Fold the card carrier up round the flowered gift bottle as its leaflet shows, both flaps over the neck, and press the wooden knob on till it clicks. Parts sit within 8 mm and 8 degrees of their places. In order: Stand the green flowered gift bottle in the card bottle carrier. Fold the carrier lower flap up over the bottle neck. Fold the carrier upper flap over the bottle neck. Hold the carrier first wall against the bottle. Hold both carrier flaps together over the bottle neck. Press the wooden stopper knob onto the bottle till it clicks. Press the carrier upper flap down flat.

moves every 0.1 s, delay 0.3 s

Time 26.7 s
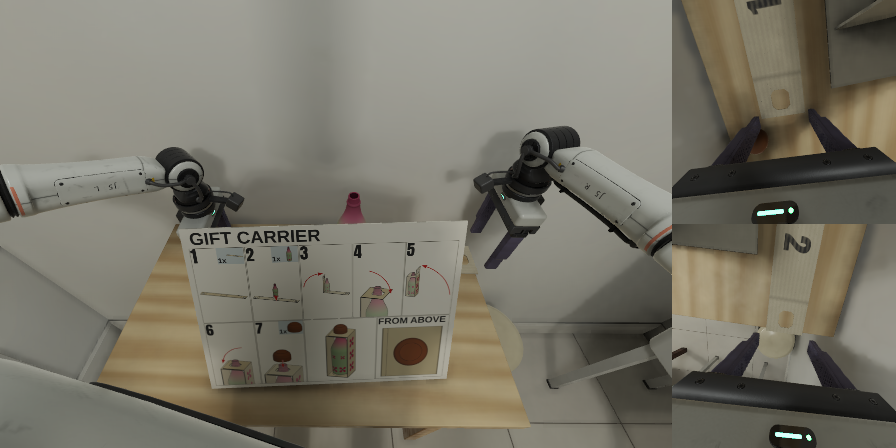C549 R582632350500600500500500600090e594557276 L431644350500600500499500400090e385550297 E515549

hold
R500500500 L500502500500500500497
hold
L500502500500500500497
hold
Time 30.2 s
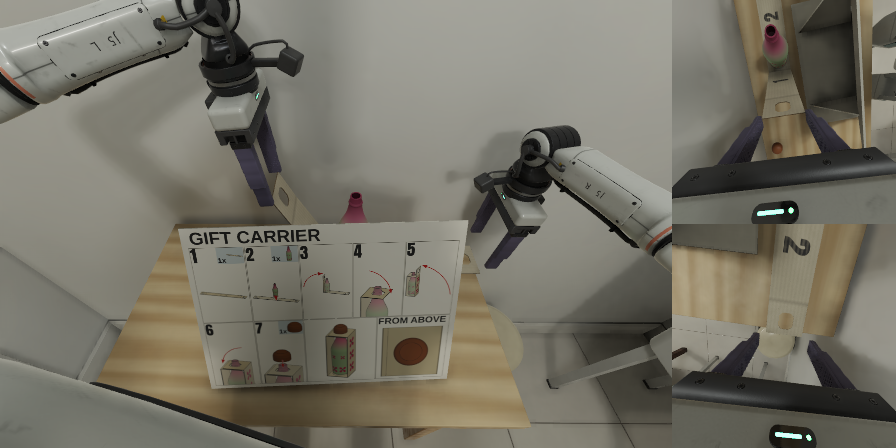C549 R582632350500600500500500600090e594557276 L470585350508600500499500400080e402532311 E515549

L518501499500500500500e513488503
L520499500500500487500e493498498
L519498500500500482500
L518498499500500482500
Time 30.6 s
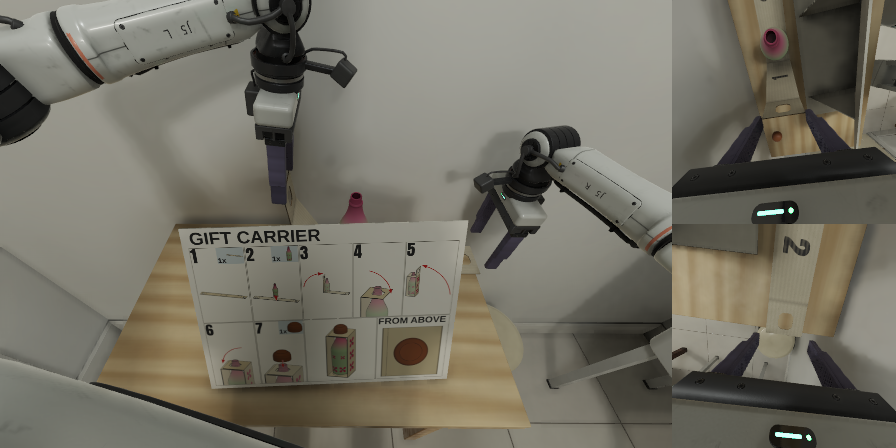C549 R582632350500600500500500600090e594557276 L475584350487599500499500400080e417527317 E515549

L514498499500500486500
L508499500500500491500
L504500500
L502500500499500498500
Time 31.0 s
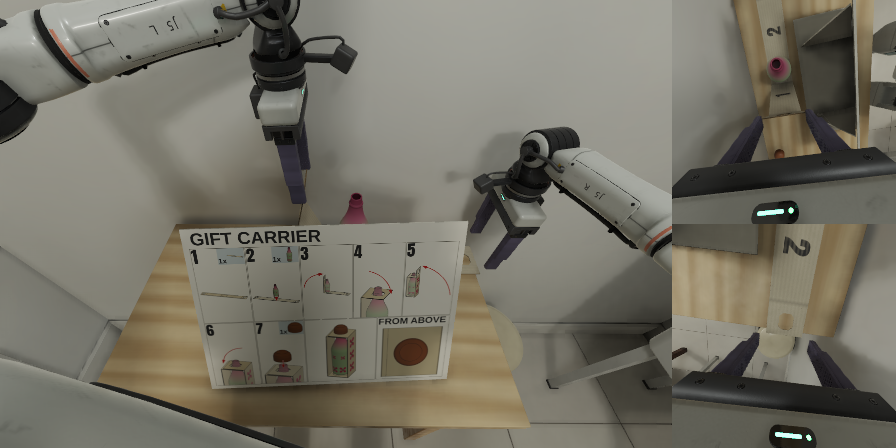C549 R582633350500600500500500600090e594557276 L484583349509600500499500400080e412528315 E515549

hold
hold
hold
R501506500500500499497 L505501500
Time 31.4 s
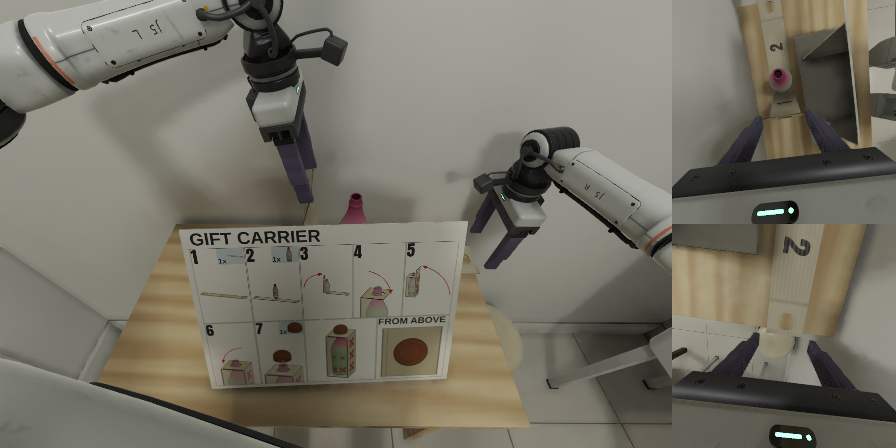C549 R582633350500600500500500600090e594557276 L486583349517599500499500400080e409529314 E515549

R501512500500500499497 L511501500500501499500
R502520500 L519501499
R502524500 L525501499500500498500
R502520500 L527502499500500497500
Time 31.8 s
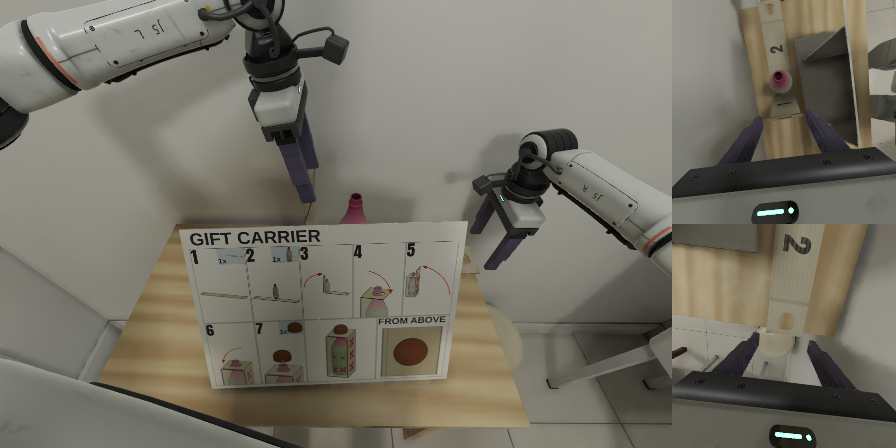C549 R583633350500600500500500600090e594558276 L487583350518598500499500400080e410530315 E515549

R501512500 L526503500500500497500
R500507500 L525504500500500497500
R500505500500499500497 L524505500499500497500
L521505499500500496500
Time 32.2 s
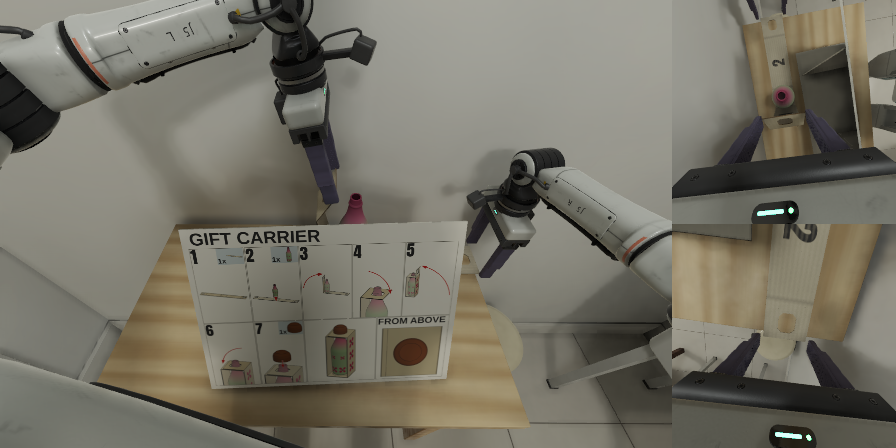C549 R583643350500600500500500600087e591561277 L498583349521598500499500400080e416530317 E515549

R500501500500500500497 L517507499500500496500
L514509499500500496500
R500500500500500500497 L511510500500500496500
L509511500500500497500
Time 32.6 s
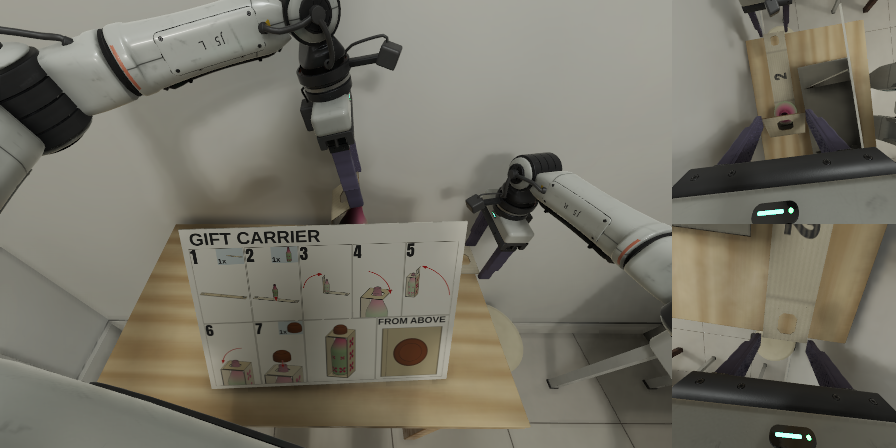C549 R583645350500600500499500600081e590562277 L508585349526597500499500400080e422531319 E515549

R500500500500500500497 L507512500500500497500
L505513500500500496500
L504513500500501493500
L503512500500501488500
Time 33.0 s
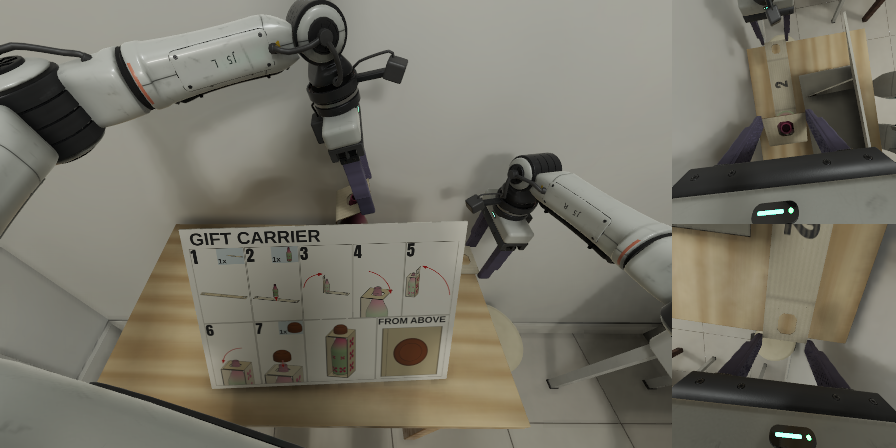C549 R583645350501600500499500600079e590562277 L512589349530595500499500400080e424535319 E515549

L502509501500500485500
L500507501500500487500
L500504501501500491500
L501502500501501495500
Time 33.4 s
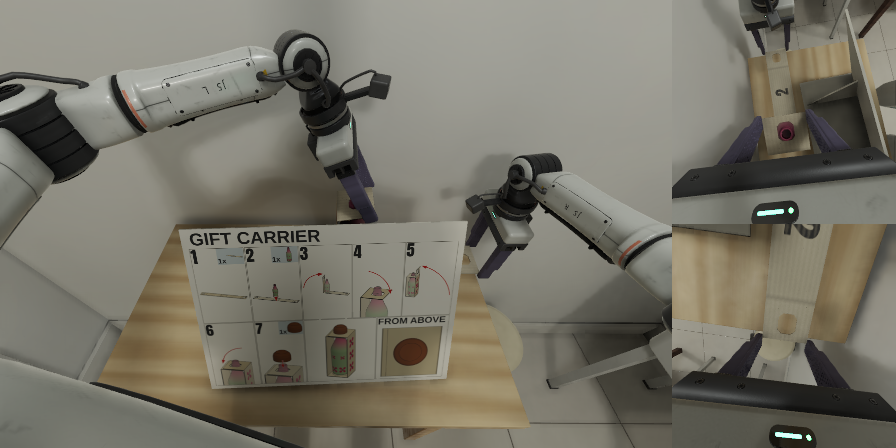C549 R583645350500600500499500600079e590562277 L514595349543590499499499400080e419540318 E515549

hold
hold
R499495500500500501500 L500502500500500498500
R499489500500500502500 L500503500500500494500
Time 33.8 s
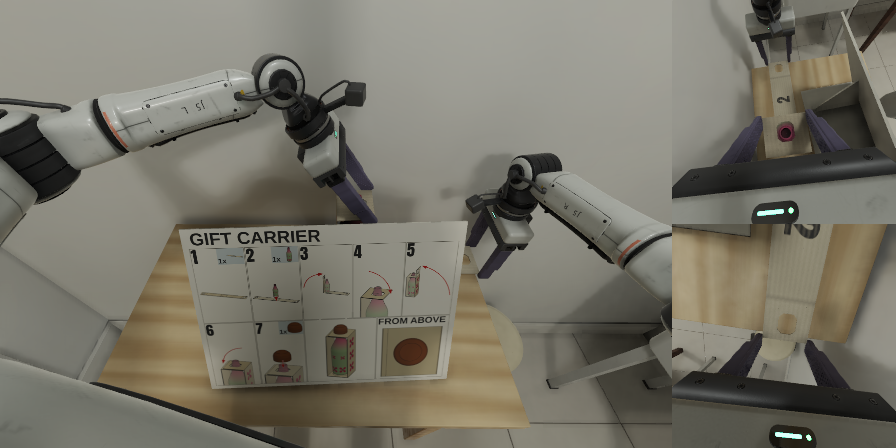C549 R583645350500600500499500600079e590562277 L514597349553585499499500400080e412545315 E515549

R498479500500500504500 L500504500500501489500
R497471500500500506500 L500504500500501485500
R494465500500500507500 L500504500500500483500
R491462500500500507500 L500505500501500483500
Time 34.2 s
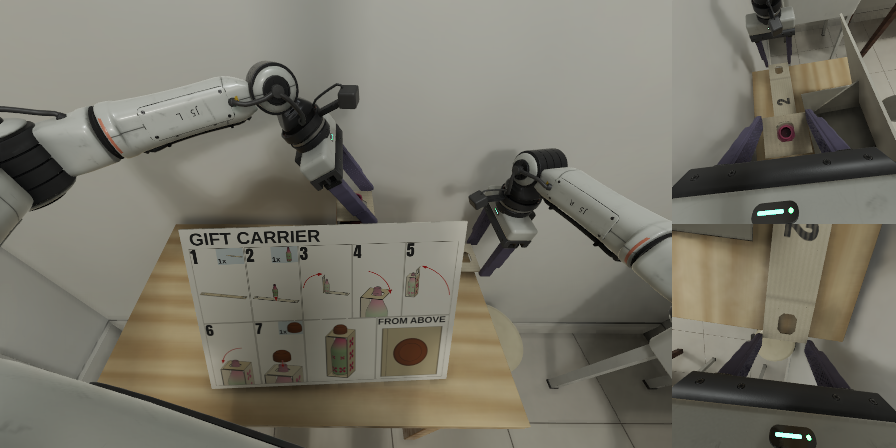C549 R583641350498600500499500600079e591561277 L515597349558581499499499400080e410547314 E515549

R488461500500500507500 L500504500501501482500
R485462500500500507500 L500503500501501482500
R482463501500500507500 L499503501500500483500
R480464501500500507500 L499503501500500484500
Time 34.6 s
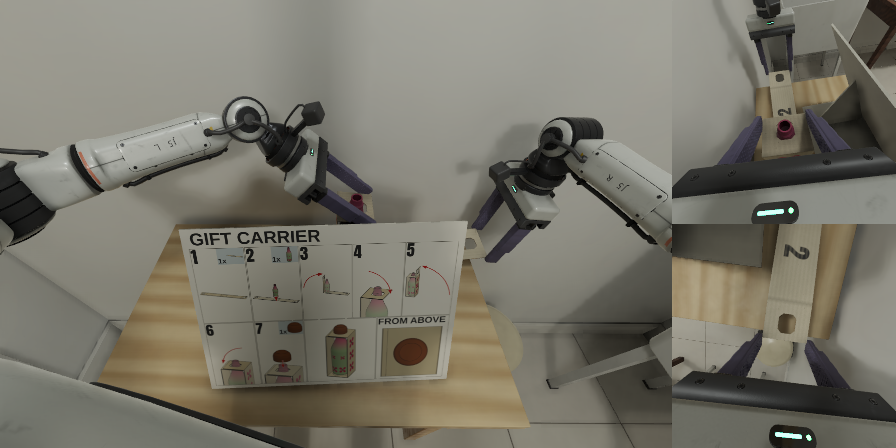C549 R581628350489599500499500600080e596556275 L515599349574567499499499400080e402555308 E515549

R477466501500500508500 L499502500501501488500
R475468500500500508500 L500502500501501492500
R473469500500500508500
R471471500500500507500e494498504 L500503499500501498500
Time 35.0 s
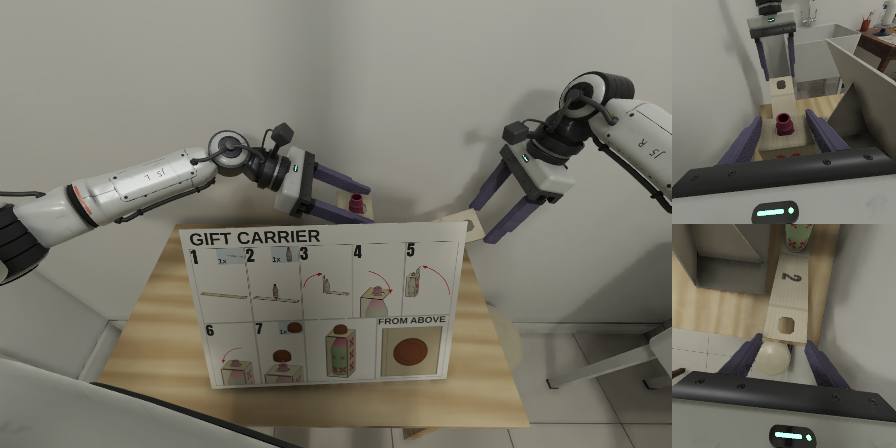C549 R572609350478597500500500600080e598550276 L514599349590544499500499400080e397565301 E515549

R468473501500500507500e493498505 Le501499501
R467476501500500508500
R468480501500500507500
R470483500500500505500
